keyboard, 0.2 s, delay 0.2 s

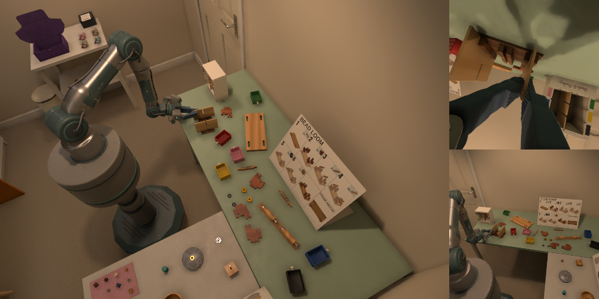R -270 1095 1020, 89 41 20, -23 1 97, 3. Base. Camera 1164, -8 82 56, 100 10 0

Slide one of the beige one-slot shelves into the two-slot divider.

> a1 r37 s1 x3
